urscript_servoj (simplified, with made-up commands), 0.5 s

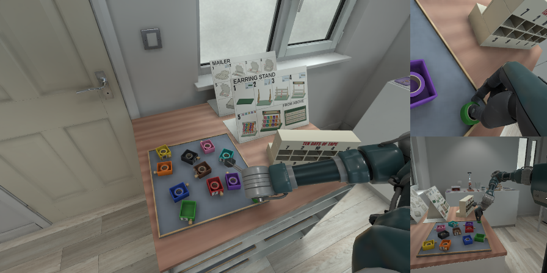R joints 89 76 -124 131 -143 90 -44, 369 -345 846, 0 0 -100, 37 -93 0, 0, tips 15 38 124, 17 53 126, 6 43 70, -10 40 62, -21 40 56. Torso joints 703. Base. Head -23 42. Camera 129 -37 1430, 68 -28 -67, -39 -92 0
servoj([1.5514, 1.3191, -2.1679, 2.2799, -2.4941, 1.5660, -0.7736])
rq_move(255)
set_thumb([0.015, 0.038, 0.124])
set_index([0.017, 0.053, 0.126])
set_middle([0.006, 0.043, 0.070])
set_ring([-0.010, 0.040, 0.062])
set_little([-0.021, 0.040, 0.056])
set_torso([0.703])
set_base([0.000, 0.000, 0.0000])
set_head([-0.3953, 0.7376])

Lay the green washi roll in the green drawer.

servoj([1.6142, 1.3602, -2.1146, 2.3359, -2.4267, 1.6343, -0.8363])
set_thumb([0.016, 0.048, 0.121])
set_index([0.018, 0.043, 0.122])
set_middle([0.006, 0.043, 0.064])
set_ring([-0.010, 0.041, 0.057])
set_little([-0.021, 0.041, 0.052])
